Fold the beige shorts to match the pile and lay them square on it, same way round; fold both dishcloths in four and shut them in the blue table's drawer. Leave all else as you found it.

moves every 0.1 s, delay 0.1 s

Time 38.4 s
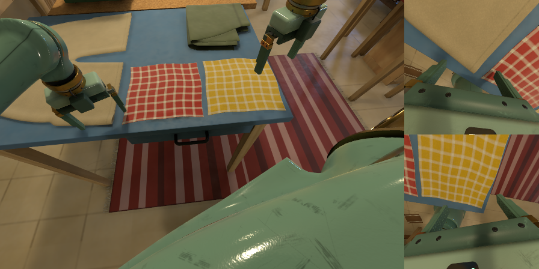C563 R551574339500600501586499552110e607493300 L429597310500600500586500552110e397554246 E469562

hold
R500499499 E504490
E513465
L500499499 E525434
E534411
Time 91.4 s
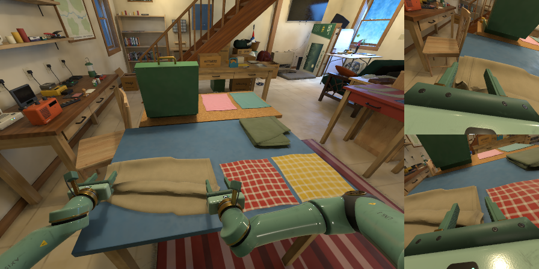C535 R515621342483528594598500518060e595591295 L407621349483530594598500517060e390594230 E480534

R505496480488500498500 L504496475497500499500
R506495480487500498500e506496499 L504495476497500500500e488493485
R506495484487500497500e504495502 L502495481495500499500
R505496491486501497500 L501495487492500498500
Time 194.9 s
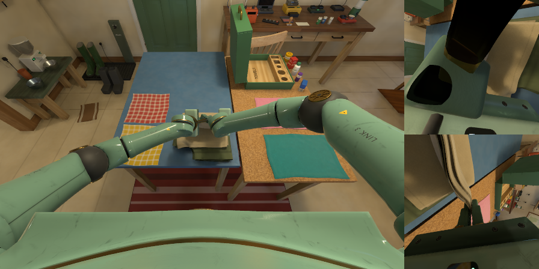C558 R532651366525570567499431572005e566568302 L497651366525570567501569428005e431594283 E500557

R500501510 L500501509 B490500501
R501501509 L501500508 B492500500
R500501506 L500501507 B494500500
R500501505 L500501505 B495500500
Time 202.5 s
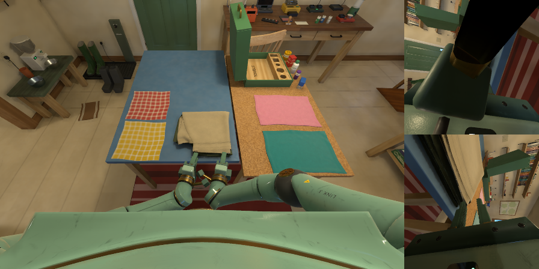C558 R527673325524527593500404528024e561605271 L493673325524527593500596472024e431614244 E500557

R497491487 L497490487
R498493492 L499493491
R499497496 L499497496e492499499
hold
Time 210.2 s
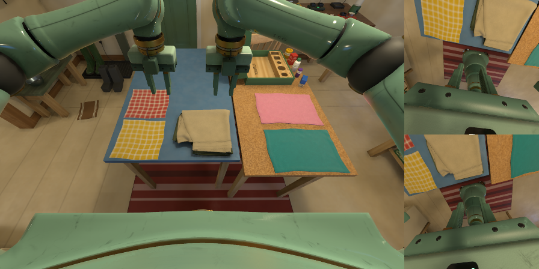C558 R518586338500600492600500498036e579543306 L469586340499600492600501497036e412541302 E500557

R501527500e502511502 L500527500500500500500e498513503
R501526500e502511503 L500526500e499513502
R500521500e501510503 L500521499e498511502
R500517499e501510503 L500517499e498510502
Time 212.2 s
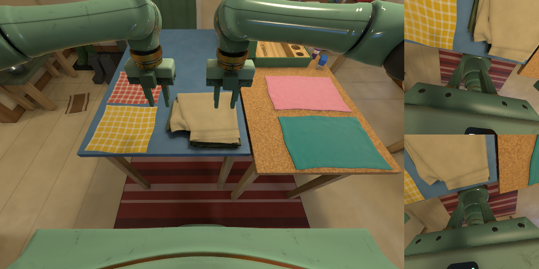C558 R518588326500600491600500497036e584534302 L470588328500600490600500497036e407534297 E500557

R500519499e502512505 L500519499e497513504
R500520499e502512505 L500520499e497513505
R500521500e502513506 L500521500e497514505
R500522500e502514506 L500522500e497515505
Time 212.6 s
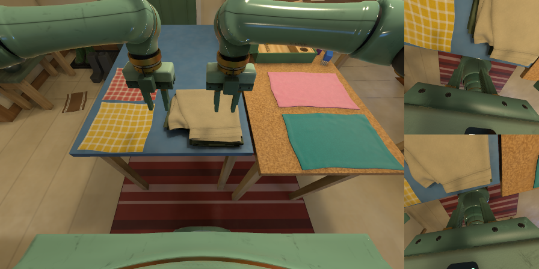C558 R518588323500600491600500497036e585532301 L470588324500600490600500497036e406532296 E500557

R500521499e502512506 L500520500e497513505
R501520499e502512506 L500520499e497513505
R500520499e502512506 L500520499e497513505
R500518499e501509506 L500519499e497511505
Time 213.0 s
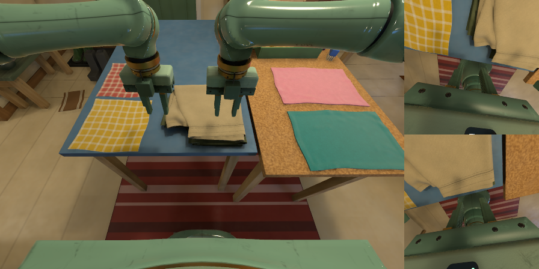C558 R518587318500600491600500497036e586529299 L470587320500600490600500497036e405530294 E500557

R500515498e501508506 L500515499e497509505
R500511499e501504504 L500510499501500500500e498505503
R500506499e500498501 L500506499e498499501
Re499494500 L500503498e500494499
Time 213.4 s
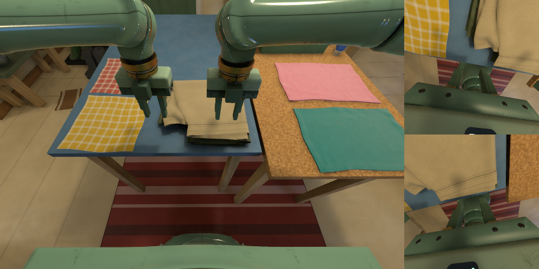C558 R518585314500600491600500497036e587524297 L470585316500600491600500497036e404525291 E500557

Le501497500
hold
hold
hold
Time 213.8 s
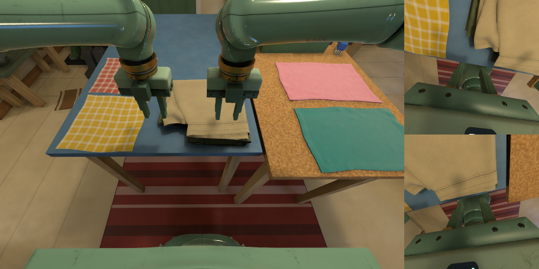C558 R518585314500600491600500497036e587523297 L470585315500600491600500497036e404525291 E500557

hold
B501502500
B503506500
B506511500
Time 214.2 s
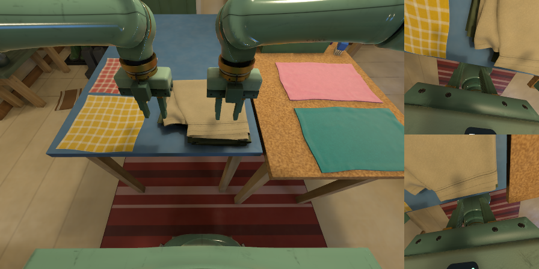C558 R518585314499600491600500497036e586523297 L470585316499600491600500497036e403525292 E500557

B508516500
B510520500
B513523500
B515527500
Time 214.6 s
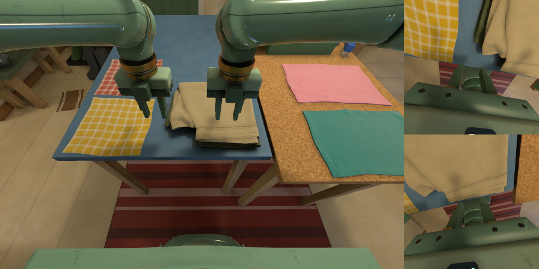C558 R518585314499600491600500497036e586523297 L470585316500600491600500497036e404525292 E500557

B516531501
B517533501
B518535500
B520538500
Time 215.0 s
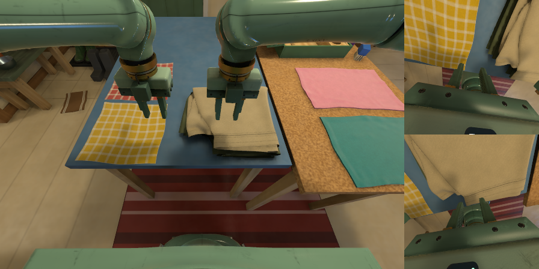C558 R518585314499600491600500497036e586523297 L470585316500600491600500497036e404525292 E500557

B521539500
B521540501
B521541501
B521540500
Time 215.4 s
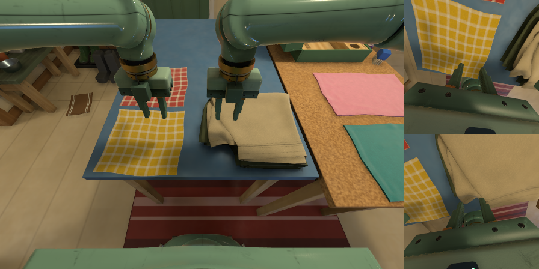C558 R518585314500600491600500497036e589523296 L470585316500600491600500497036e406525290 E500557

B521539500
B520538500
B519536501
B518534501
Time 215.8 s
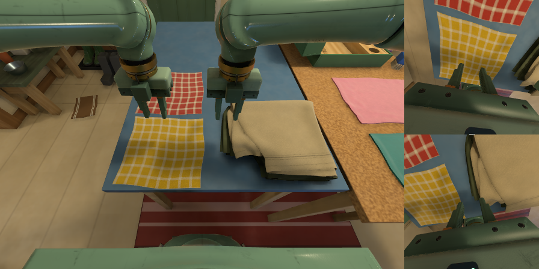C558 R518585314500600491600500497036e587523297 L470585316500600491600500497036e404525291 E500557

B516532500
B515529500
B513525500
B511521500
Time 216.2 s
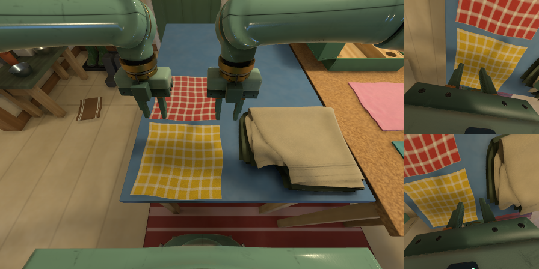C558 R518585314500600491600500497036e587523297 L470585315500600491600500497036e404525291 E500557

B509516500
B506512500
B504508500
hold
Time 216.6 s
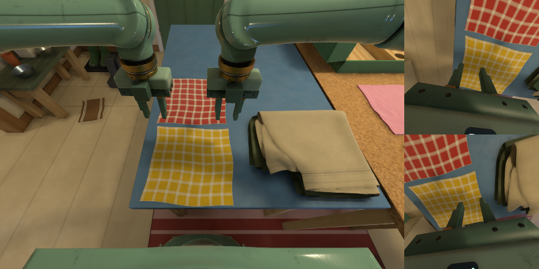C558 R518585314500600491600500497036e587523297 L470585316500600491600500497036e404525291 E500557

hold
hold
hold
hold
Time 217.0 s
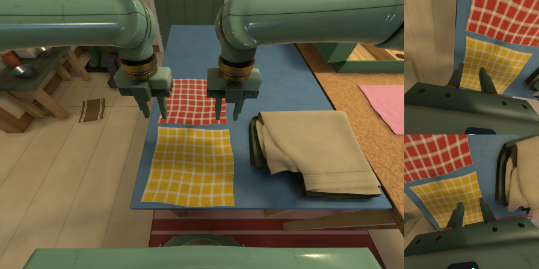C558 R518585314500600491600500497036e587523297 L470585316500600491600500497036e404525292 E500557

R500505502497500500500 L500505502497500500500
R500510505493500500500 L500510505493500500500
R500515508489500501500 L500515509490500500500
R499518510487500501500 L500518511487500500500
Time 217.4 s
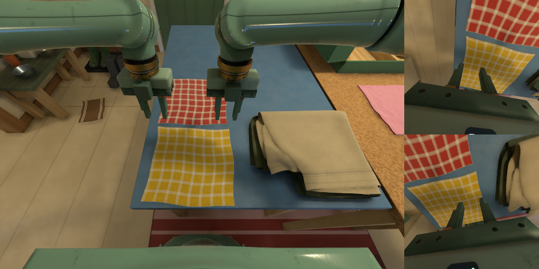C558 R518588316499598481600500497036e584527298 L470588318500598482600500497036e407528293 E500557

R500519510486500500500 L499519511486500501500
R500519508486500500500 L499519509486501501500
R500520506487500501500 L500520507486501501500
R500521505487501501500 L500521505487500501500
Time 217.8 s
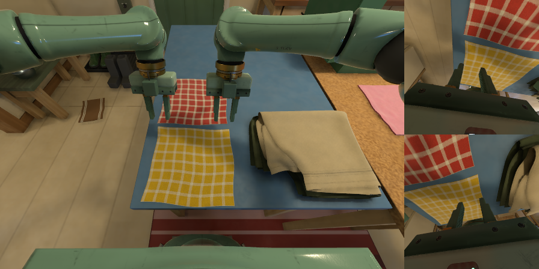C558 R518597320498592460600500497036e577535301 L469597322498592460600500496036e416534298 E500557

R500523504488501500500 L500523504488500500500
R499523503489500500500 L500524503490500500500
R499520502491500500500 L500520502492500501500
R500515501494500500500 L500514500494500501500
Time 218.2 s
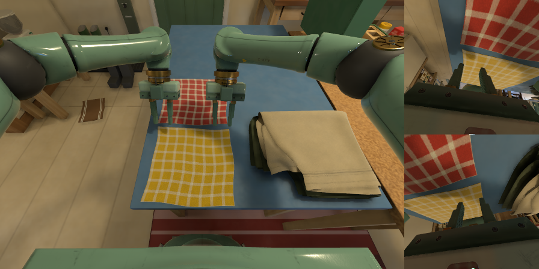C558 R518606321498583445600500496036e568544302 L469606324498584445600500496036e425542300 E500557

R500508500e495508500 L500507499497500500500
hold
L500501500
hold
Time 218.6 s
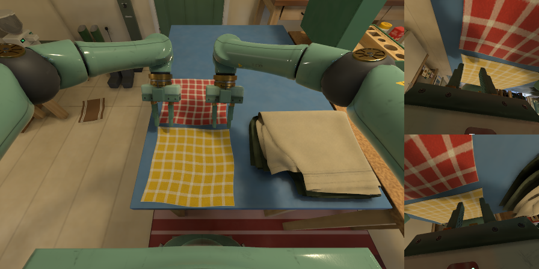C558 R518608322498582443600500496036e567546302 L469608324498582443600500496036e427544301 E500557

hold
R500502498 L500502498
R500504497 L501504497
R500507496501500500500e505506499 L501507497
R500509495e507509498 L501508497501500500500
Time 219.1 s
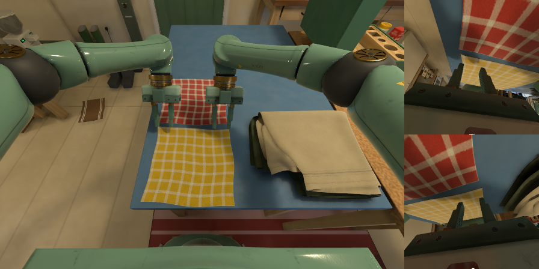C558 R518608321498582443600500496036e567547302 L470608323498582443600500496036e427544301 E500557

R500509496501500500500 L501509497
R499509497 L501509497501500500500
R499508498 L500508498
R500507499 L500506499
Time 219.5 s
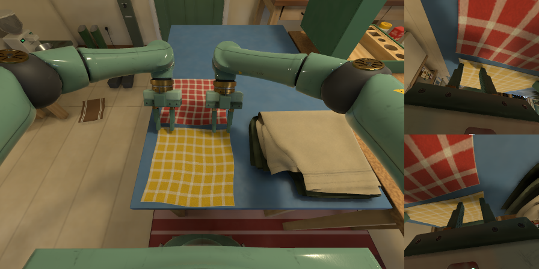C558 R517612319498583444600500496036e569551301 L470612322498583444600500496036e426547300 E500557

hold
hold
R497503500500500500497 L502504499500500500497
R494503500 L505504499
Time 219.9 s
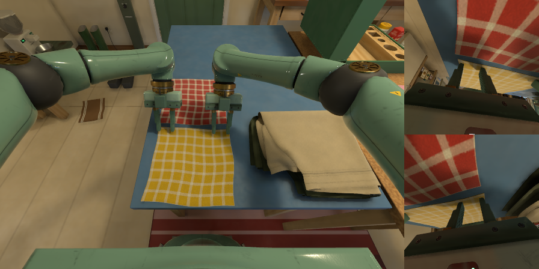C558 R517613320498583444600500496036e568551301 L470613322498583444600500496036e427547300 E500557

R493503500 L507504499
R494503500500500500497 L507503499500500501497
R496503499
R498503499500500500497 L502504499500500500497
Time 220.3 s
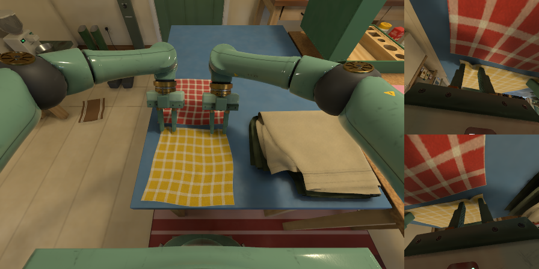C558 R515613320498583444600500497030e566552301 L472613322498583444600500497030e428547301 E500557

hold
R500503500500500500497 L500503500500500500497
hold
R501503500501500500497 L499504500500500500497
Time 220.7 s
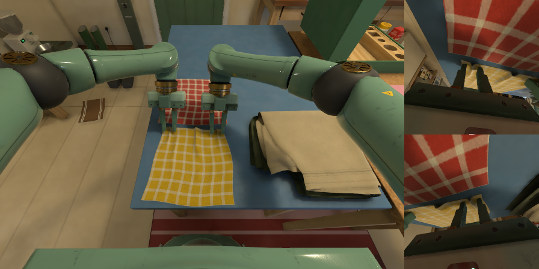C558 R514613319498583444600500497024e565552301 L473613322498583444600500497024e429547301 E500557

hold
R501503500500500500497 L499503499501500501497
hold
R500502500500500500497 L499504500500500500497
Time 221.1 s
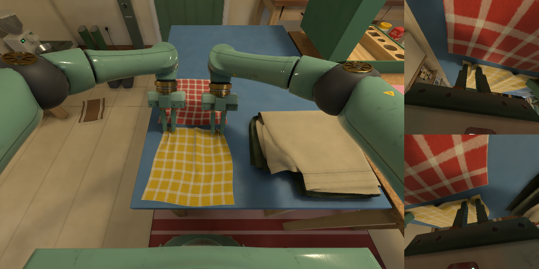C558 R514613319498583444600500497019e566552301 L473613322498583444600500497018e428547301 E500557

hold
R500503500500500500497 L500503500500500500497
R500503500500500500493 L500503500500500501494
L499503499500500501495
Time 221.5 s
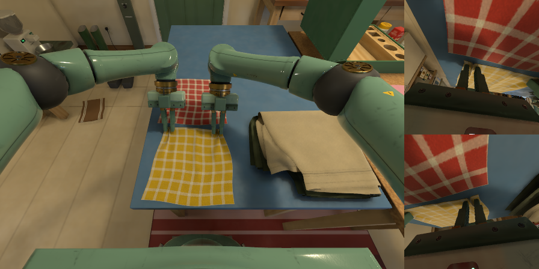C558 R514613319498583444600500497008e566552301 L473613322499583444600500497010e429547301 E500557

R500503500500500500497 L499504499500500500496
L499503500500500500497
R500503500501500500497
hold
